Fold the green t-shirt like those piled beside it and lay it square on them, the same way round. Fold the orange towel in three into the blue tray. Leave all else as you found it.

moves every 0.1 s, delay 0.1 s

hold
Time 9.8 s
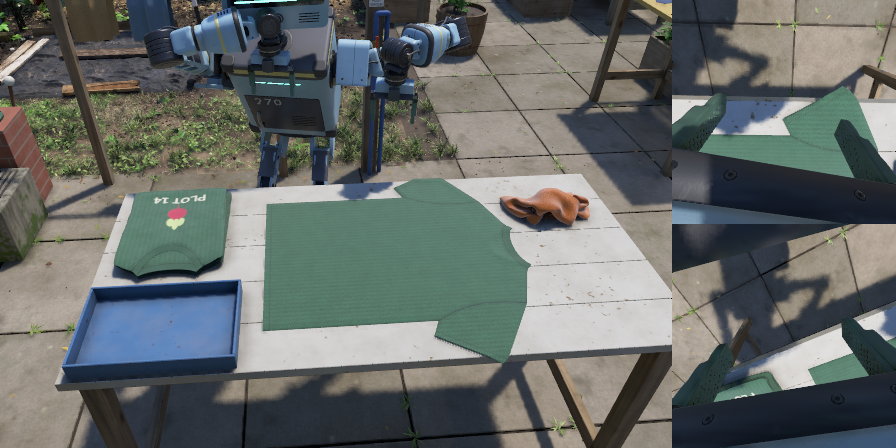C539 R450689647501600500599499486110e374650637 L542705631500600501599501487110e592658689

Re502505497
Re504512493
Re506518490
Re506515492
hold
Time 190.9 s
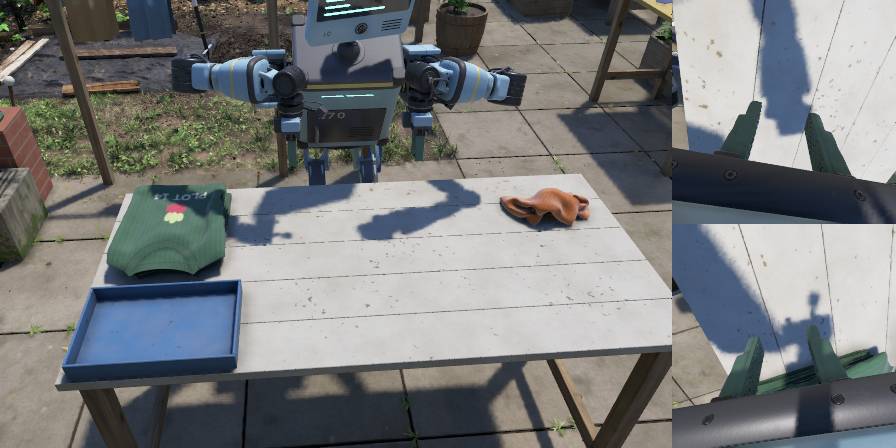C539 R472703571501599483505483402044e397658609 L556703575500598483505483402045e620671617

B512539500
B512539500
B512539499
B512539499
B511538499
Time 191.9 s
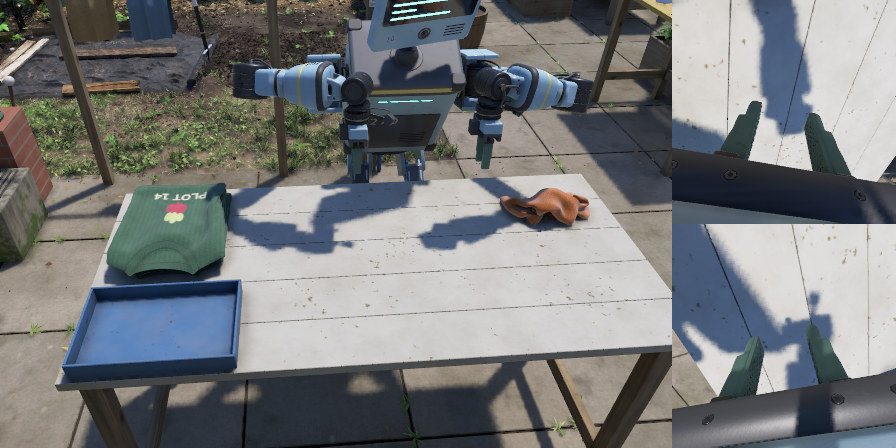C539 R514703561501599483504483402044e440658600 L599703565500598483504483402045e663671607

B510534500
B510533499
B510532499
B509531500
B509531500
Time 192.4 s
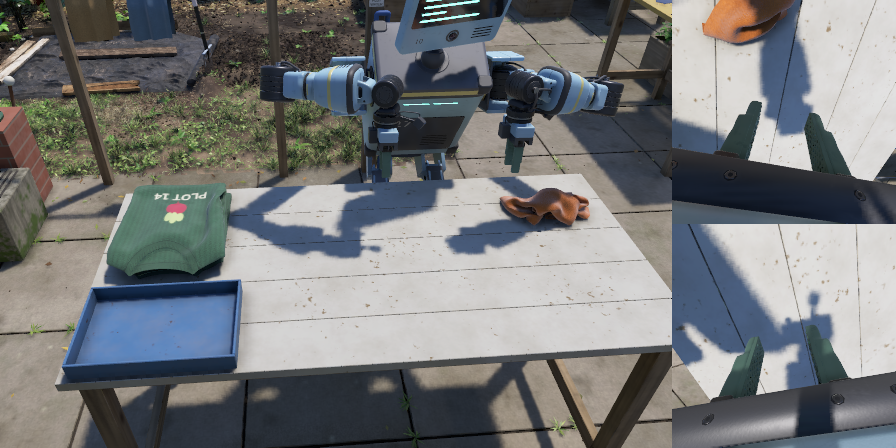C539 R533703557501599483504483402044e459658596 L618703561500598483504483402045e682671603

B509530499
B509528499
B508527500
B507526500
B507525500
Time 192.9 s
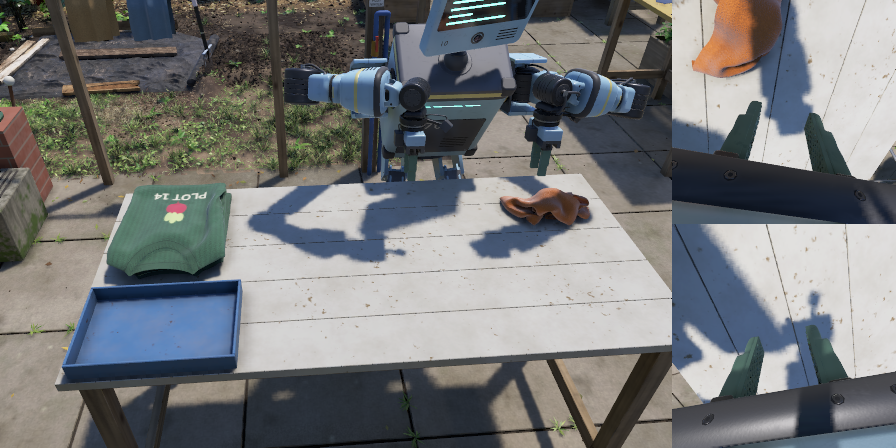C539 R549703554501599483504483402044e476658592 L634703557500598483504483402045e699671599

B507523500
B507522499
B507521499
B506520500
B505518500
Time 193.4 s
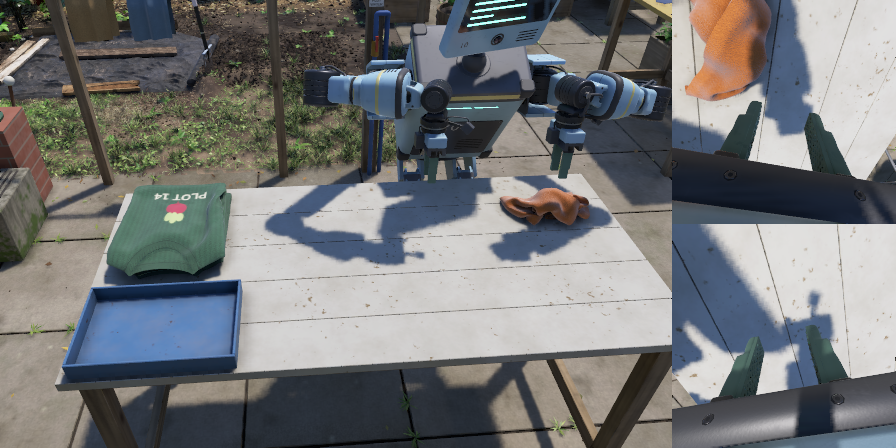C539 R561703551501599483504483402044e489658590 L646703554500598483504483402045e712671596

B505517500
B505515500
B504514500
B503512500
B503511499
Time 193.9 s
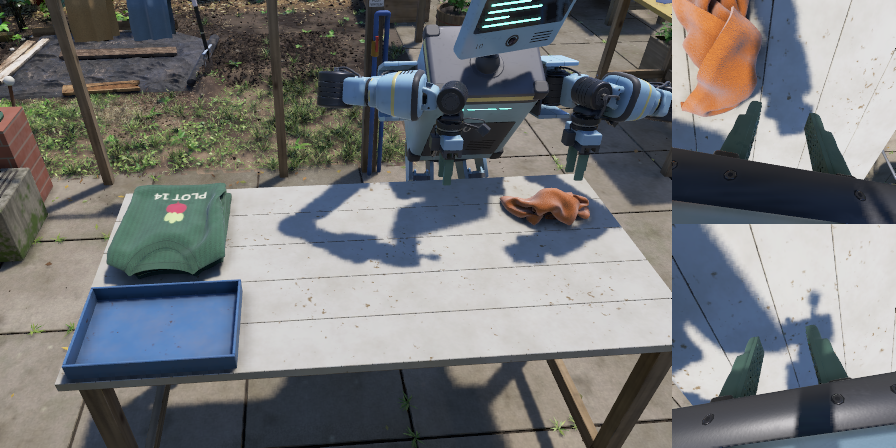C539 R571703549501599483504483402044e499658587 L656703552500598483504483402045e722671593

B503510499
B503508500
B502506500
B501505500
B501504500
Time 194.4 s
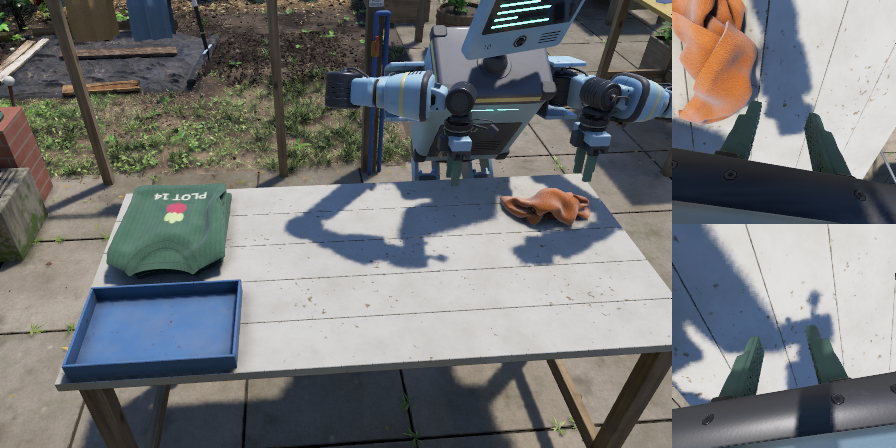C539 R575703548501599483504483402044e503658587 L660703551500598483504483402045e726671592

hold
hold
hold
hold
hold
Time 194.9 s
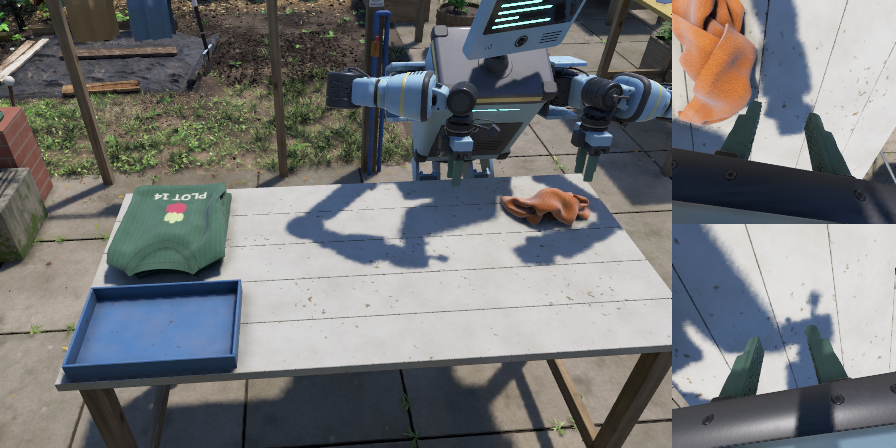C539 R575703548501599483504483402044e504658586 L660703551500598483504483402045e727671592

hold
hold
L501506502501498500500
L503512504502495500497
L504516506503494501500
L505519507504493501500
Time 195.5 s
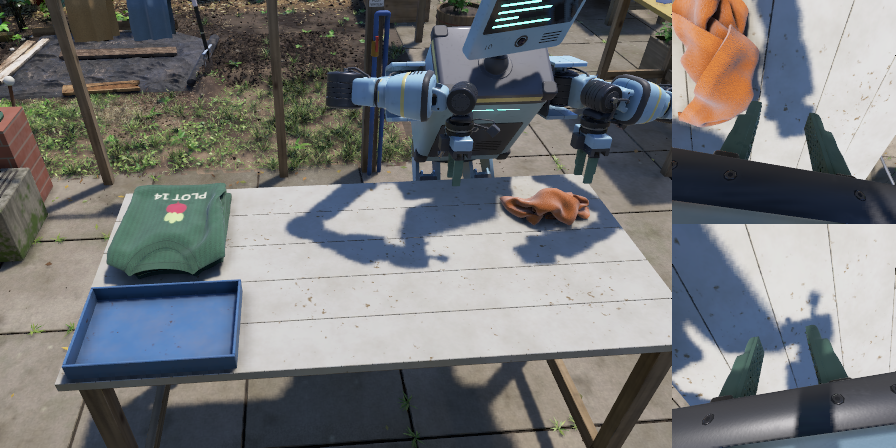C539 R575703548501599483504483402044e504658586 L661706552501599484507484402043e727672592

L505522508505492501500
L505522508504492501500
L505523508504492501500
L505522508505491501500
L505521508505492501500
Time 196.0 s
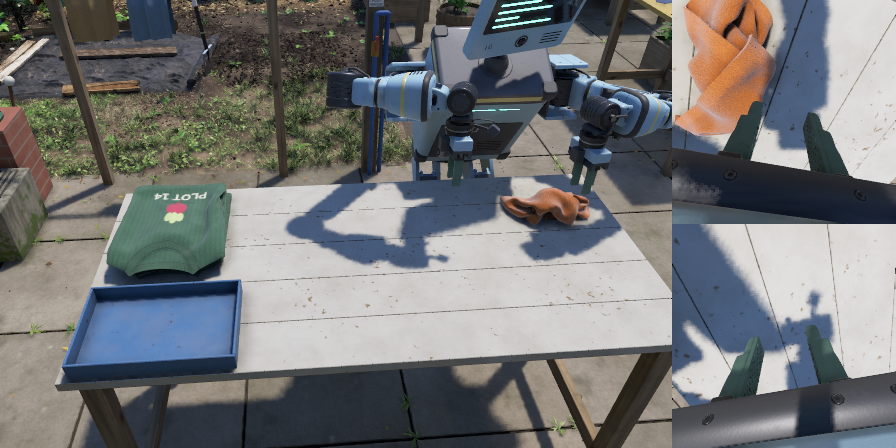C539 R576703548501599483504483402044e504658586 L664718556501600492522492403042e731678594

L505520507504493501500e505507504
L504517506503493500500
L503513505503495500500
L502508503502497500500
hold
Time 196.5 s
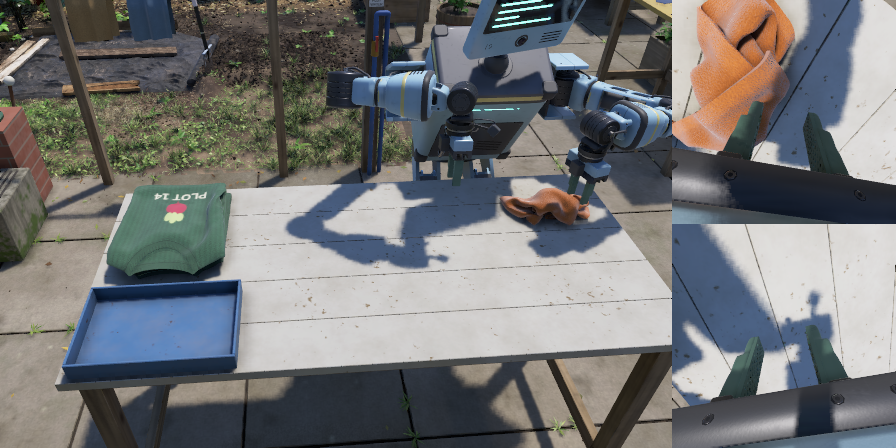C539 R576703548501599483504483402044e504657586 L666728560500600500535500406042e733682595

hold
hold
L501501503497503500496
L503502507494505499494
L504503510492506498500
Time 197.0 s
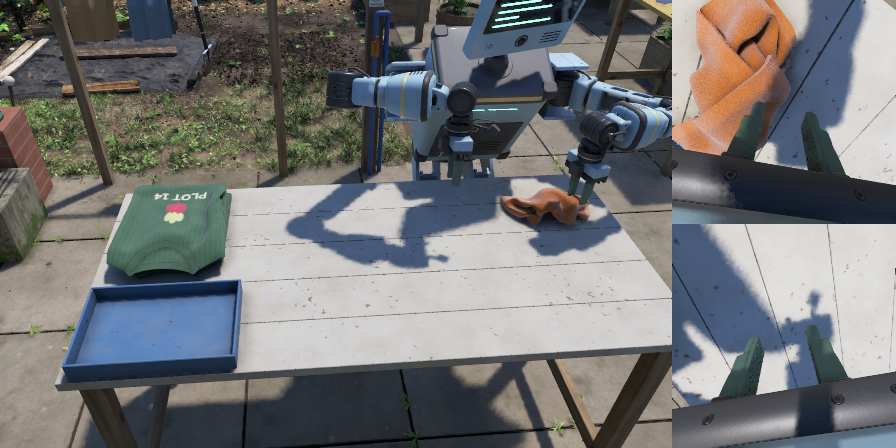C539 R575703548501599483504483402044e504657586 L667729561501600497533497406036e734683596

L505503511490508498497
L506504512489509498500
L506504512489508497497
L505504512490508497500
L505503511491508498500
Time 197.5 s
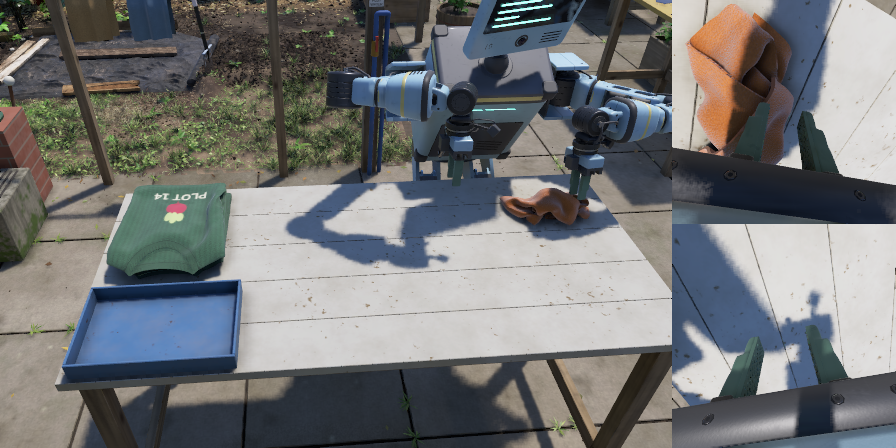C539 R576703548501599483504483402044e504657586 L669730568503597477518477404030e740684602

L505503510492507498500
L503503508493505498500
L501504503496503499500
L501507499499501500497
L501510497500500500497
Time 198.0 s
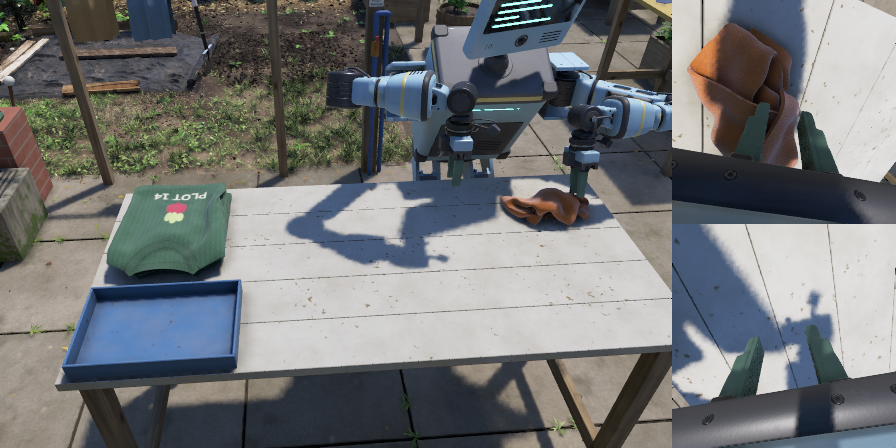C539 R575703548501599483504483402044e504657586 L671732571503594466508465407028e744685608

L500511497
L500511497e499502499
L500511496
L500510497
L500508498
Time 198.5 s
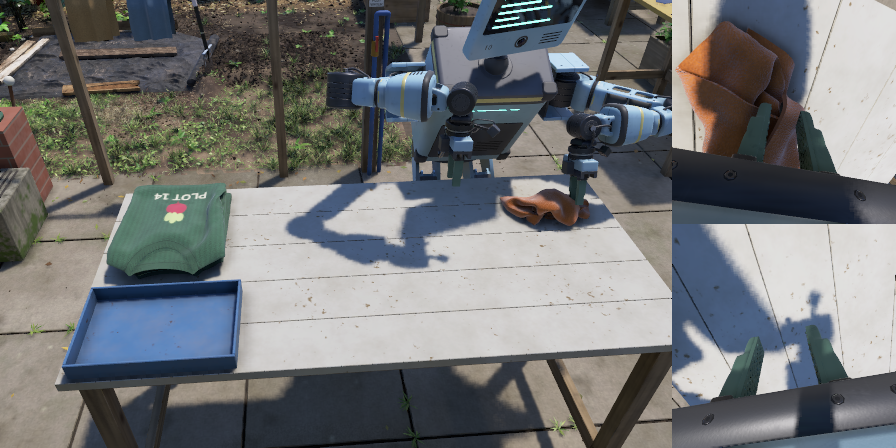C539 R576703548501599483504483402044e504658586 L671739570503594466508466406027e744688607

L500505498
hold
hold
hold
L501501498
L501502496
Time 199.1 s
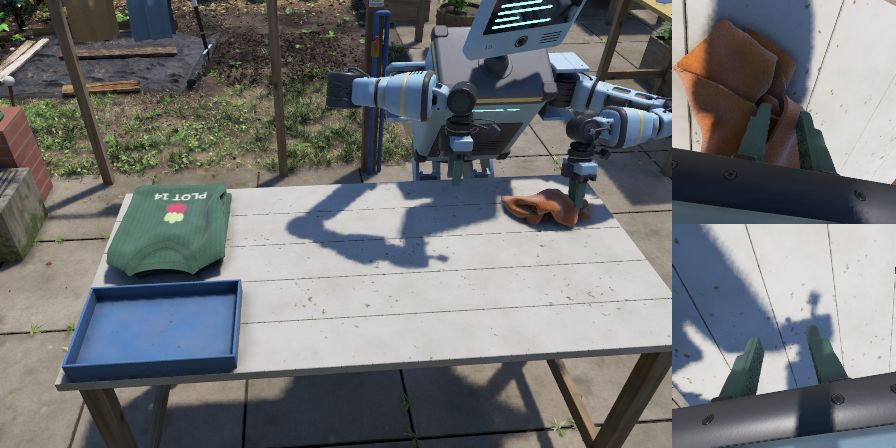C539 R576703548501599483504483402044e504658586 L671740569503594466508466406027e744689607

L500503495
L500504495
L500505496
L500505498
L500506498
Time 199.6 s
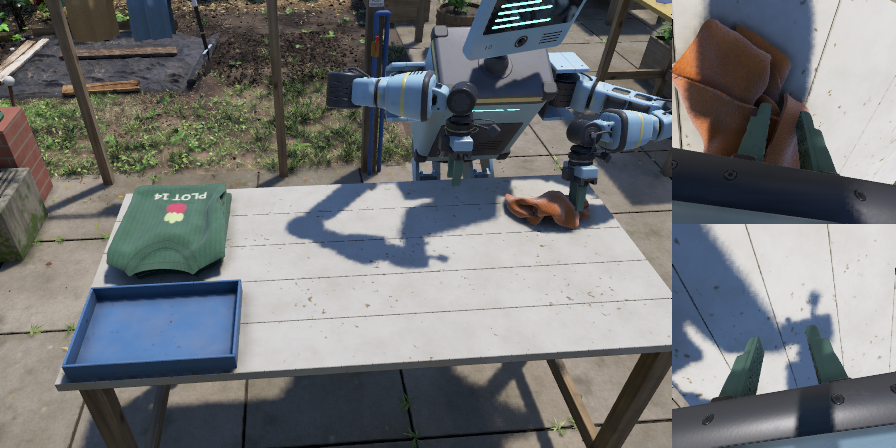C539 R575703548501599483504483402044e504658586 L671742567503594466508466406027e744690607

L500507498
L500507498
L500507497
hold
hold
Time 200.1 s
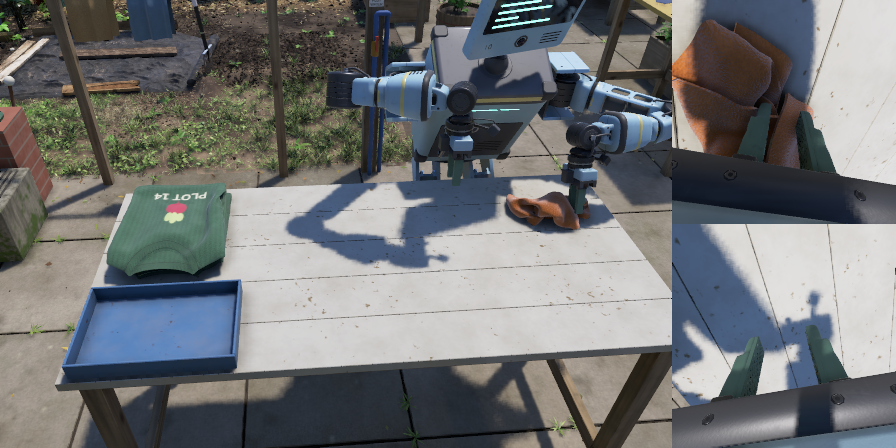C539 R575703548501599483504483402044e504658586 L671743566503594466508466406027e744691607

hold
L501504497502500500505
L501503495503500500510
L500502495504500500500
L500501495505500500506
L500501493506500500500
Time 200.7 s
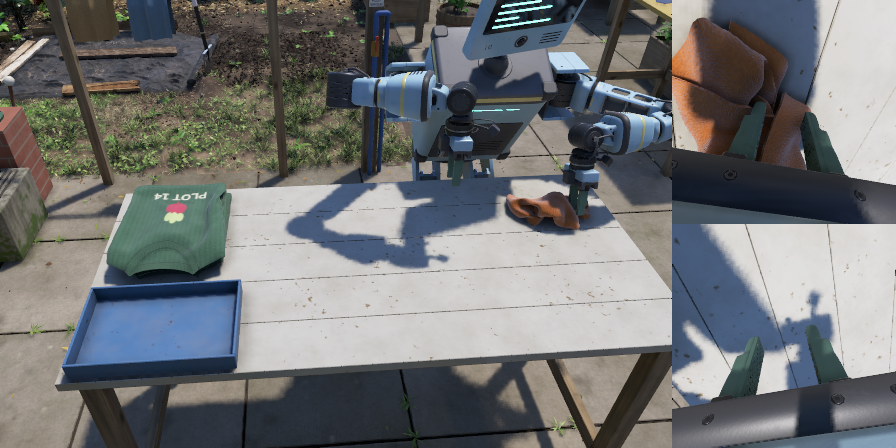C539 R575703548501599483504483402044e504658586 L671743565502595470508470405037e743690606

L500501492506500500500
L501501491507500500500
L501502491508500501503
L500503491508500501500
L500505492508500501500
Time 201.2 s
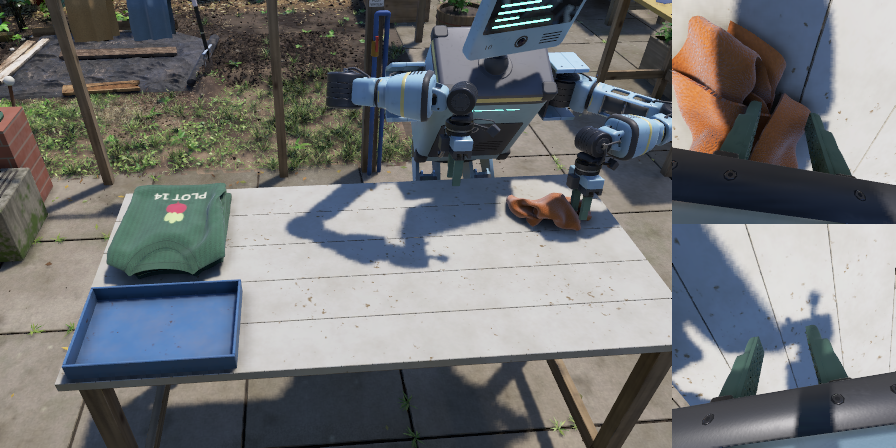C539 R575703548501599483504483402044e504658586 L671743561501599484508484402045e740690603

L500507493508500501500
L501508494508500501500
L501509495507500500500e493500493
L500510496505500500500
L501511497504500500500
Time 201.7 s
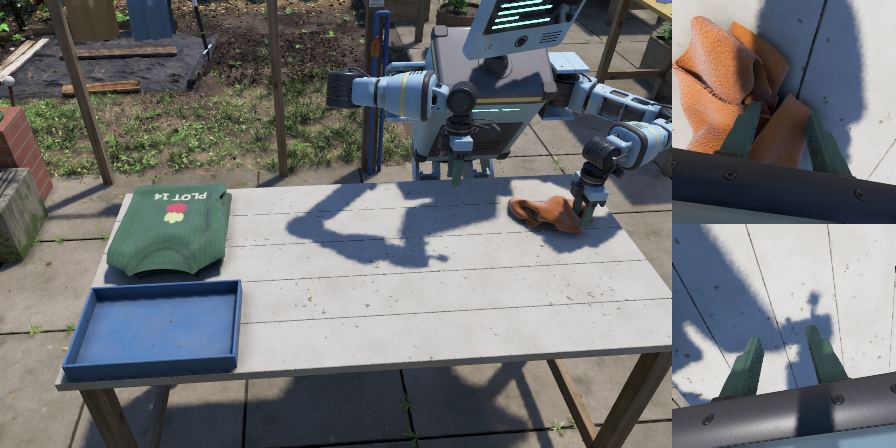C539 R575703548501599483504483402044e504658586 L672745558500600501508501400046e737690598

L501512498503500500500
L501513498502500499500
L501514498502499499500
hold
L501513498
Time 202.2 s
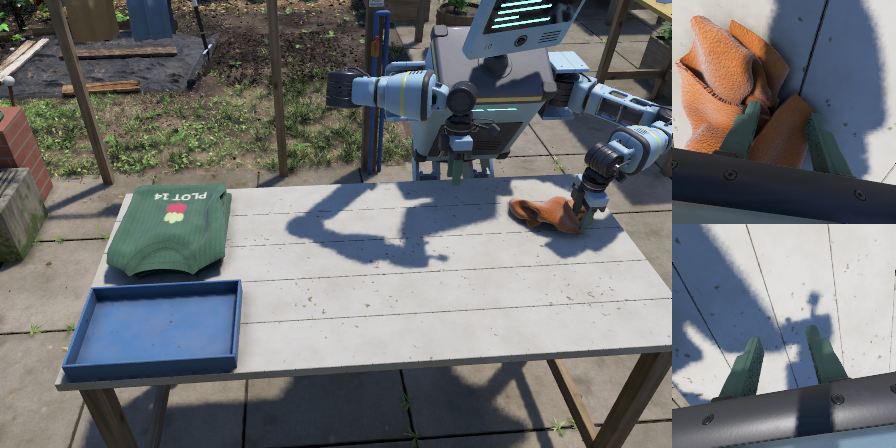C539 R575703548501599483504483402044e504658586 L671747558499600508508508401047e735691597

hold
hold
L501509498496500501500
L501505499495500504500
L501502499494499506500
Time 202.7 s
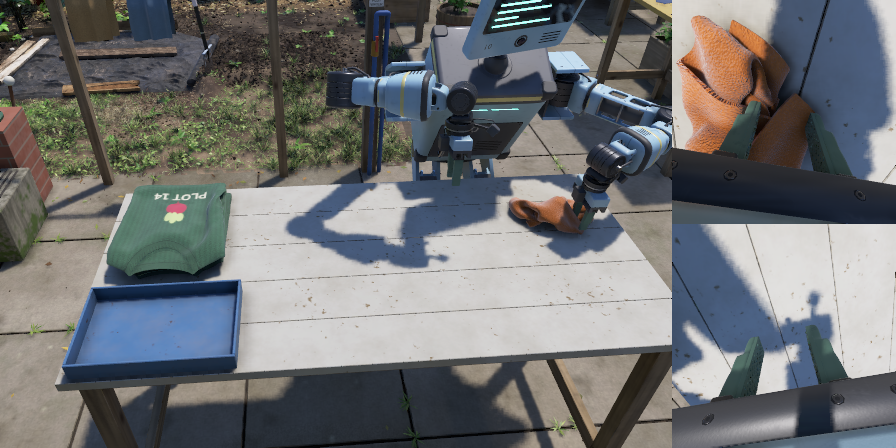C539 R575703548501599483504483402044e504658586 L671746558496600508508508401046e736691597

L501498499493499507503
L501495500493499508500
L500494500494499509500
L499493501496500511500
L498493501497500514500
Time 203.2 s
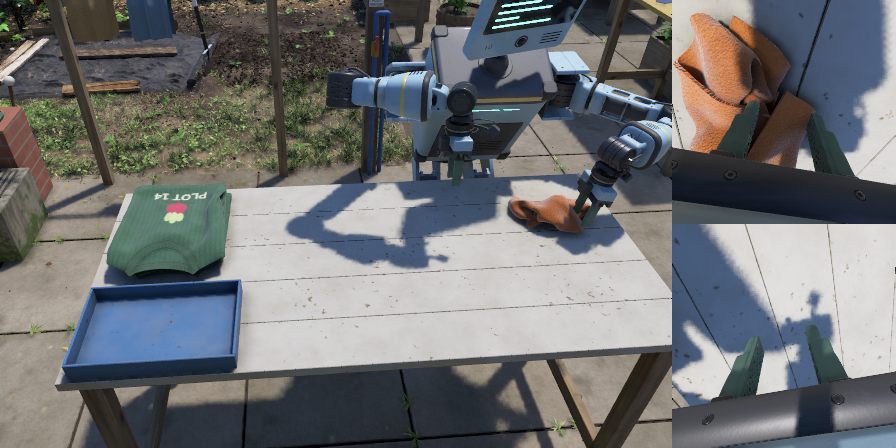C539 R576703548501599483504483402044e504658586 L672743558481598499509501400049e742692605

L497495501498500515500
L497497501499500514500
L497499500499500512500
L497500500499500510500
L497502500499500508500
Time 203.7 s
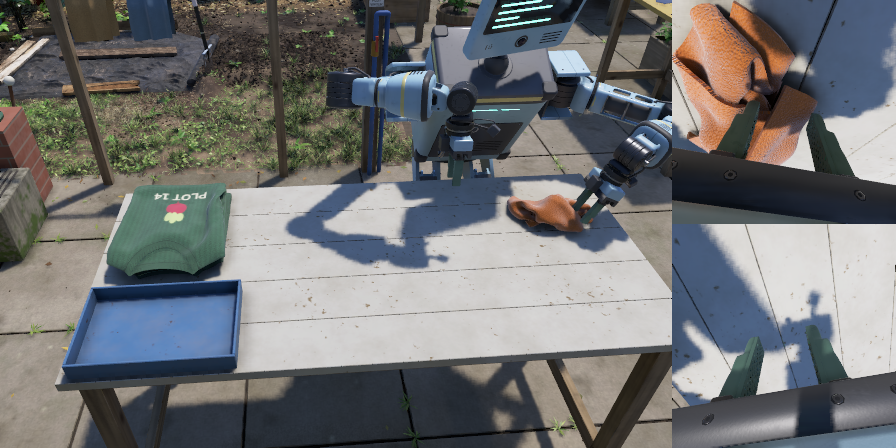C539 R576703548501599483504483402044e504658586 L670742558457590496509500400049e748695614

L497502500499500506500
L497502500500500505500
L497501500500500505500e502500504
Le502498503
L500501500
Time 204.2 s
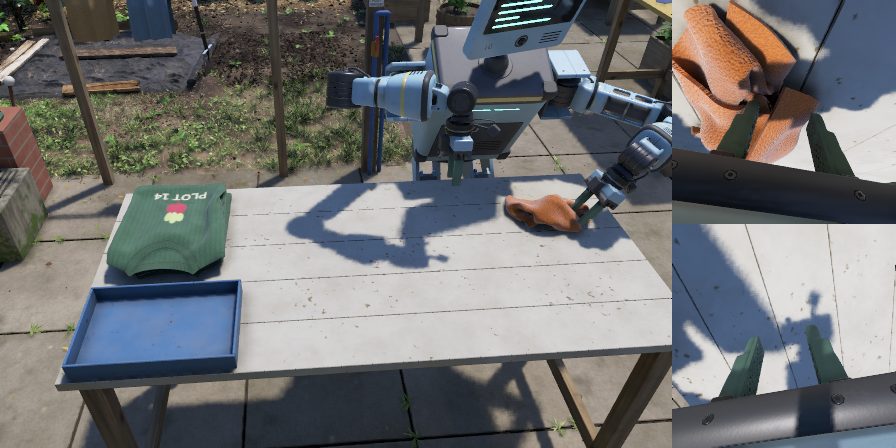C539 R576703548501599483504483402044e504658586 L669742558448585495509500400049e750697617

hold
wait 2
L499501500500500500495
L498502501500500500489
hold
L499502501500500500494
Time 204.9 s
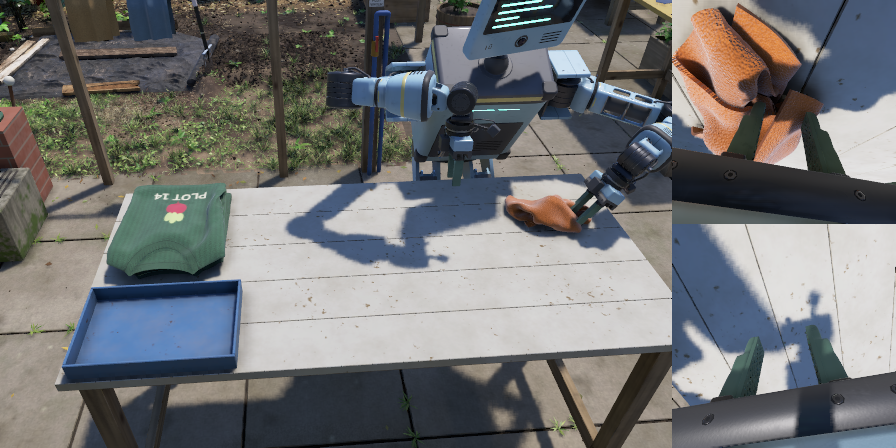C539 R576703548501599483504483402044e504658586 L668743559447585495509500400038e750697617

L499503500
L499503500
hold
hold
L500501500500500500493
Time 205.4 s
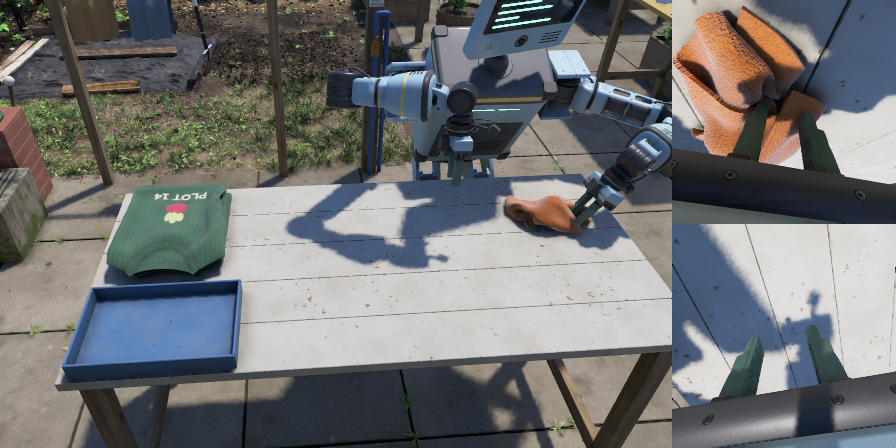C539 R576703548501599483504483402044e504658586 L668744559447585495509500400032e750697617

hold
L500501500
hold
L500500500500500500495
L500500501
hold
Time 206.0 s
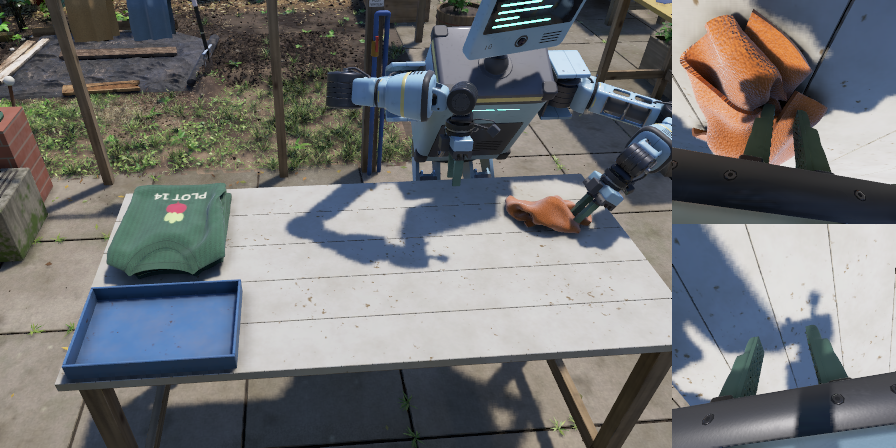C539 R576703548501599483504483402044e504658586 L668743559447585496509501400020e750697617

L499501500
L499501500499500500495
hold
L500501501500500500500
hold
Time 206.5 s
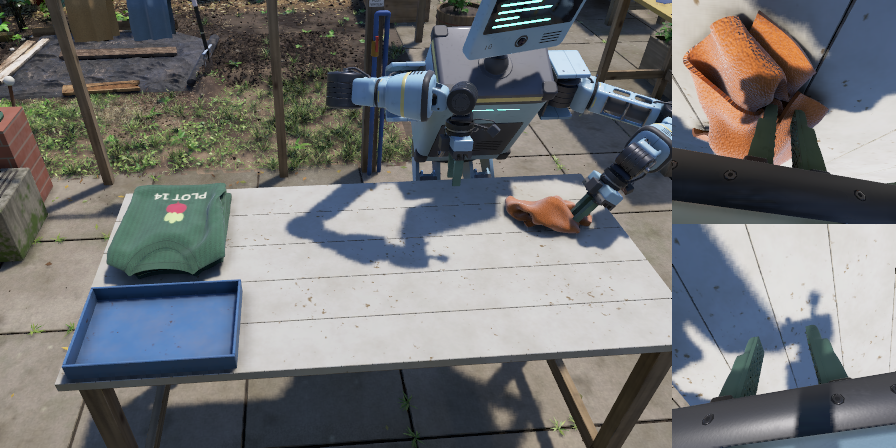C539 R576703548501599483504483402044e504658586 L668744560447585495509500400015e750697618

hold
L500500500500500500495
hold
L500501500500500500497
L500501501
L500501501500500500495
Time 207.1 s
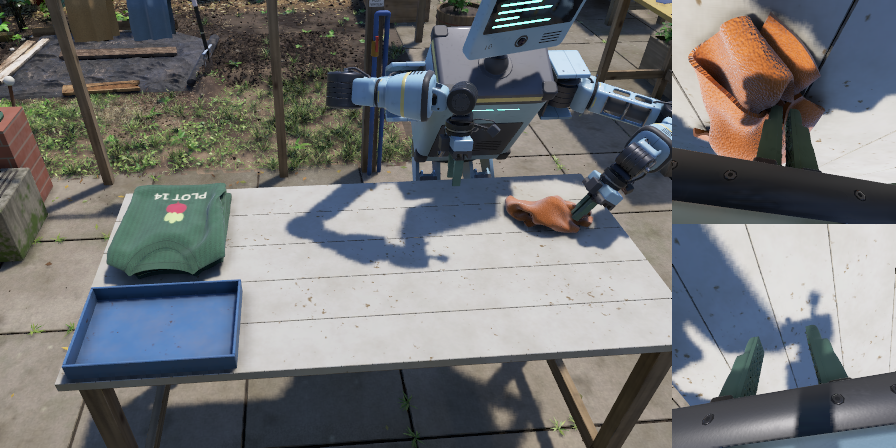C539 R576703548501599483504483402044e504658586 L668744560447585495509500400006e750697618

L499500501
hold
hold
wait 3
L500499500499500499500
L500497500
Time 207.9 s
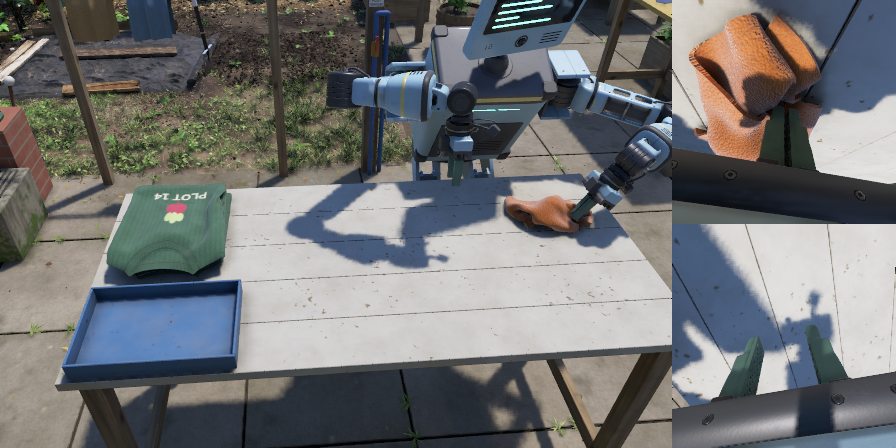C539 R576703548501599483504483402044e504658586 L668743560447585495509500400003e750697618

L499496500498499499500
L499496500498499499500
L499495500498499499500
L500494499498500498500
L499493499498500498500
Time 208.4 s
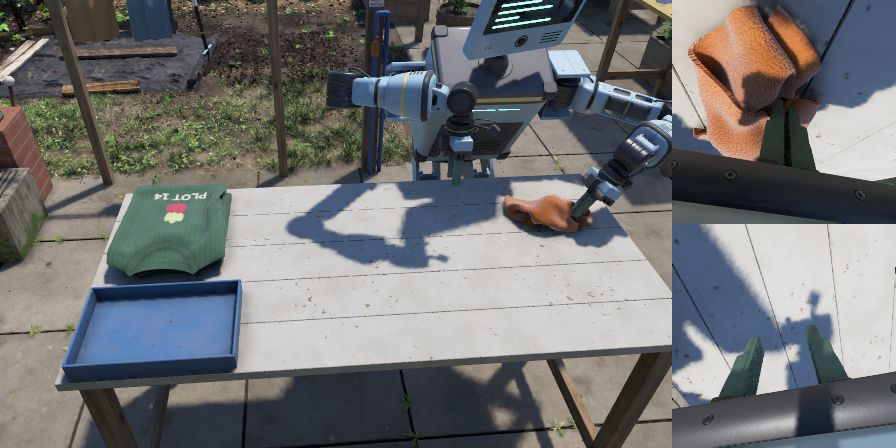C539 R576703548501599483504483402044e504658586 L667741560449586492510496401003e750696618

L498493500498499498500
L499492500497499498500
L499491499497499499500
L499490499497499499500
L498490499497499498500
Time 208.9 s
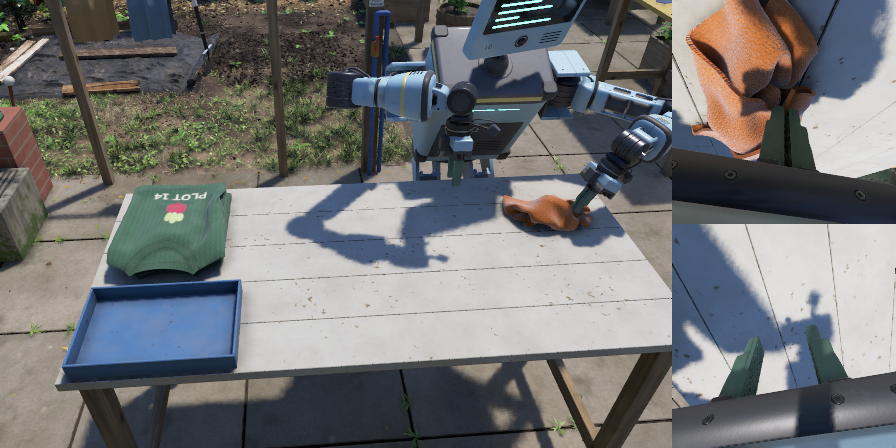C539 R576703548501599483504483402044e504658586 L667737560452587487511491401003e750695618

L498489499497499497500
L497487499497499498500
L497485498497499498500
L497484498497499498500
L496481498497499498500e498490495
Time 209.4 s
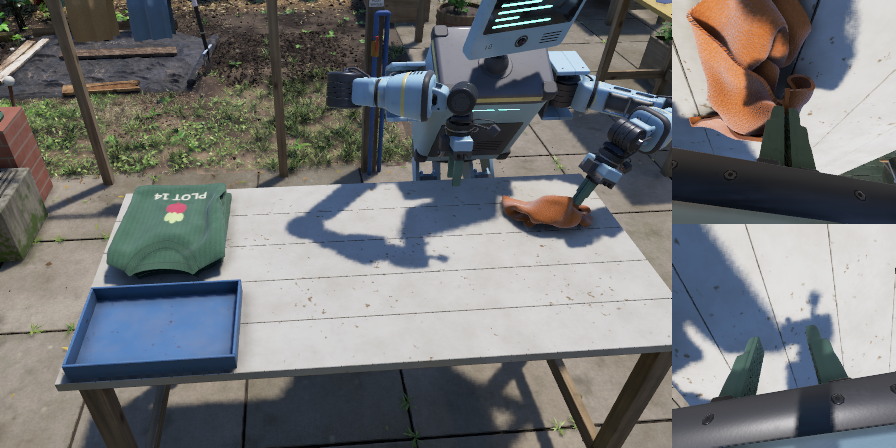C539 R576703548501599483504483402044e504658586 L665729559456588482512485402003e750692616

L496480498497499497500e496487493
L495477498496499497500
L494475497495499497500
L494474497495499496500
L494471496495498496500
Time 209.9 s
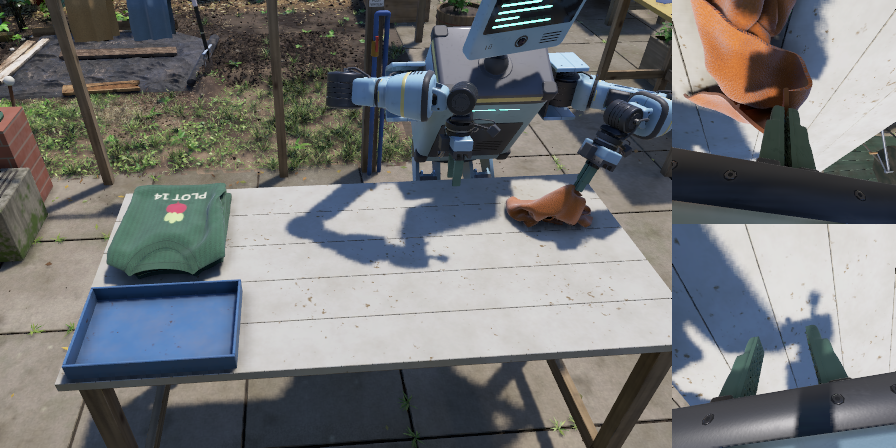C539 R576703548501599483504483402044e504658586 L662717558462589474513478403003e747686612

L494469496495498497500
L493468496495499497500
L492466496495499496500
L493465496495498496500e488477490
L493464496495498497500e488476492
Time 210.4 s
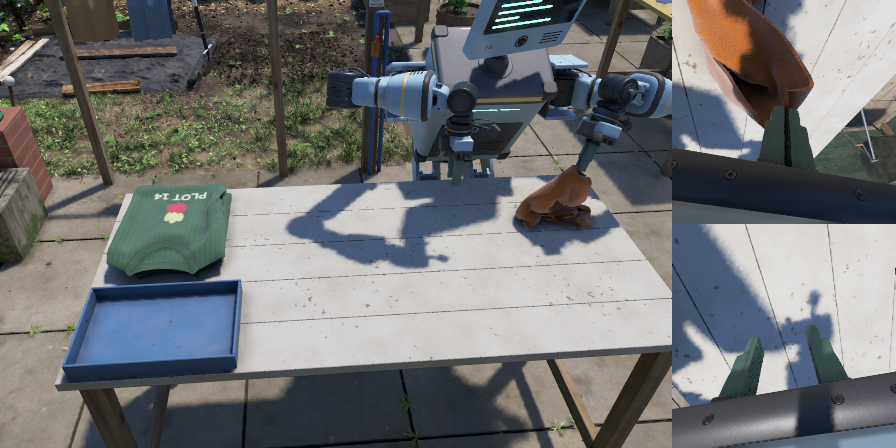C539 R576703548501599483504483402044e504658586 L659699555469588465514468406003e742677606

L493463495495499497500e486477491
L493463495495499496500
L493462495495498496500
L494462494494498496500
L495462494493498496500
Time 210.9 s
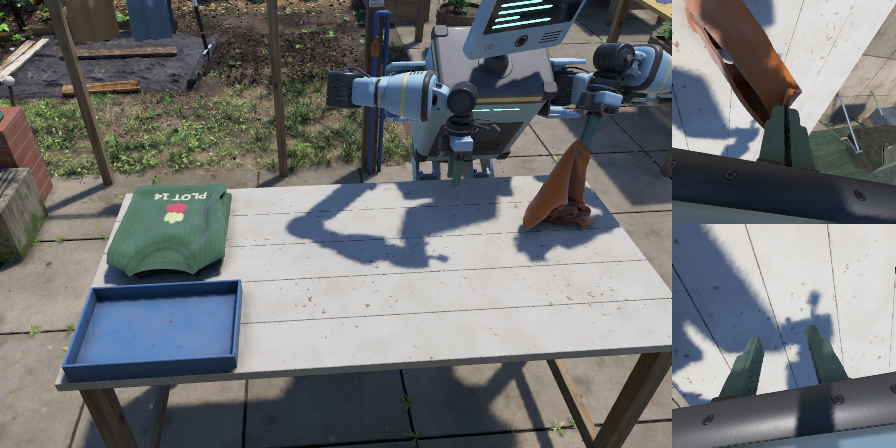C539 R576703548501599483504483402044e504658586 L655678552476587456514458410003e734665601

L495462494492498495500
L495462494492498494500e483474499
L496463494493497495500e483474501
L496464494493497495500e484477502
L497465494492498495500
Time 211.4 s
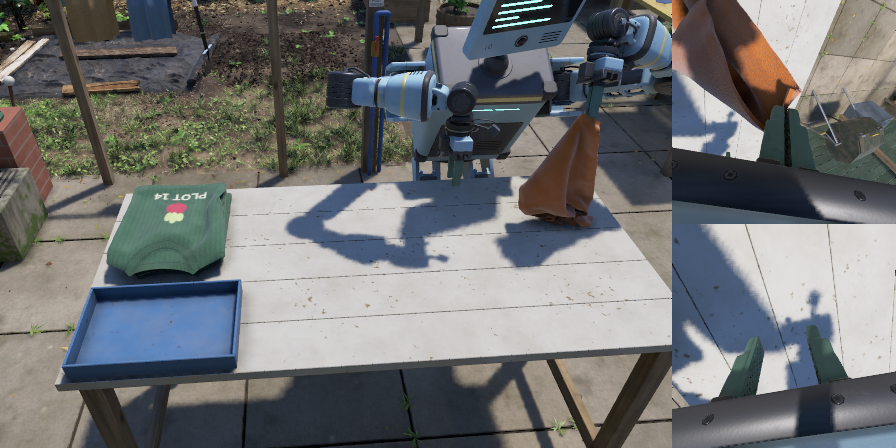C539 R575703548501599483504483402044e504658586 L652657549487582444513445417003e725651599

L497466494492498495500
L497467494493498495500
L497467494494498495500
L497469495494498496500
L498470495494498496500
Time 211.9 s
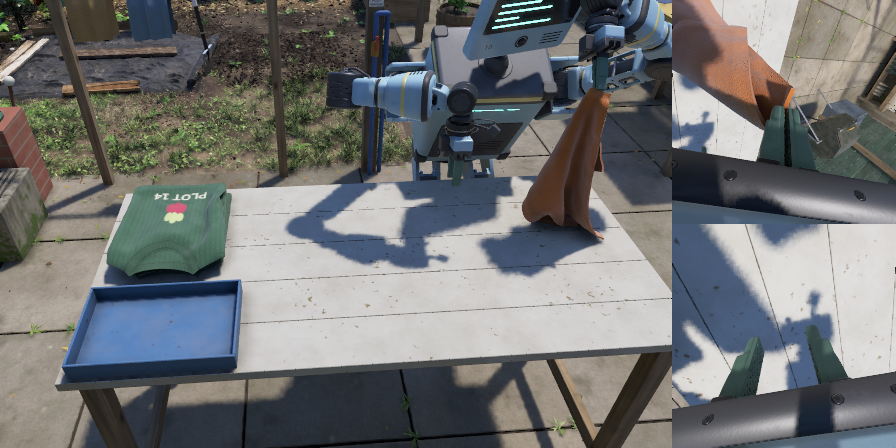C539 R576703548501599483504483402044e504658586 L651637545497574433510433426003e713639600

L498471495494499496500e487483507
L497473496494499496500
L498475496494498497500
L498477496495498497500
L499478496496499497500
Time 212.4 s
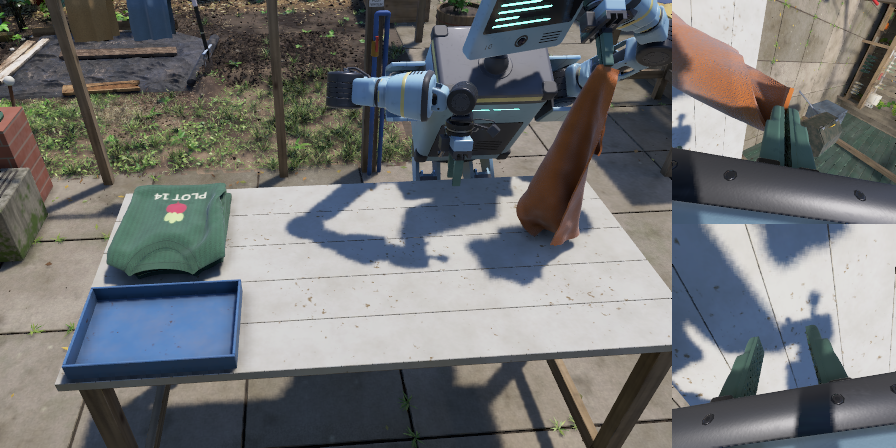C539 R576703548501599483504483402044e504658586 L650623543504568426508426433003e707632603

L499481497496499497500
L499489498
hold
hold
hold
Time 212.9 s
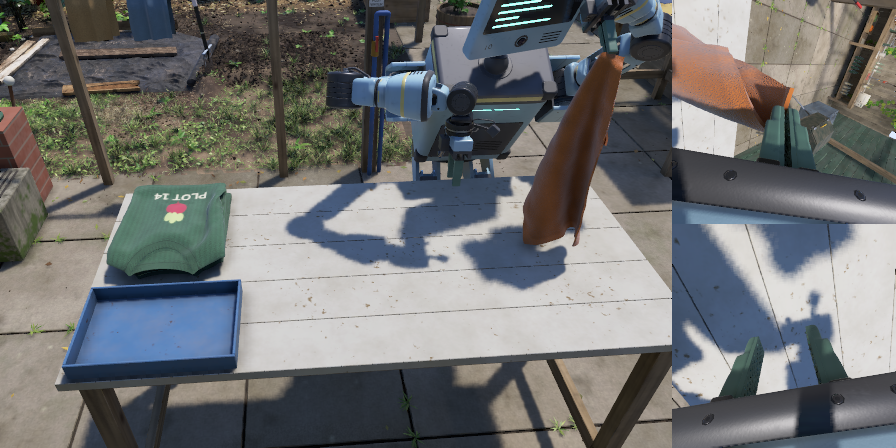C539 R576703548501599483504483402044e504658586 L649617542507564424506423436003e703629604

hold
hold
hold
hold
hold
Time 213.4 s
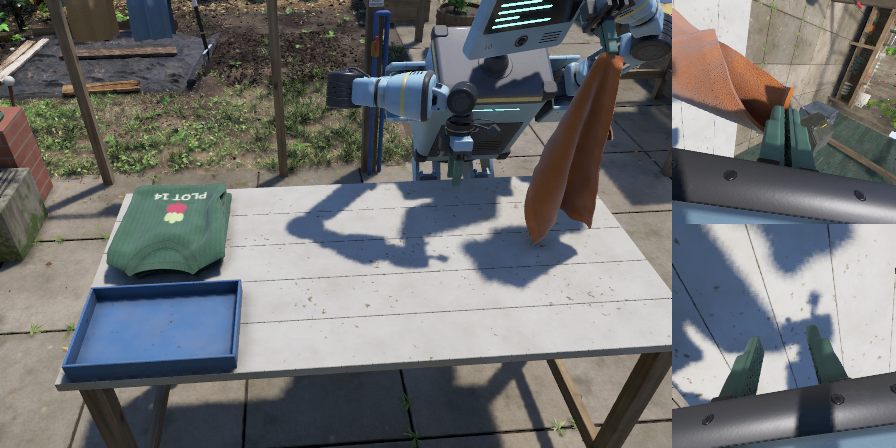C539 R576703548501599483504483402044e504658586 L649617542507564424506423436003e703629604

hold
hold
hold
hold
hold
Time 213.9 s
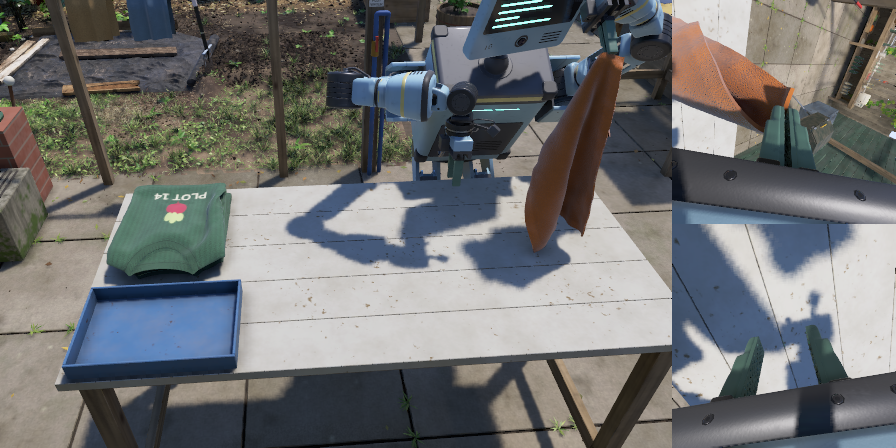C539 R576703548501599483504483402044e504658586 L649617542507564424506423436003e703629604

hold
hold
hold
hold
hold
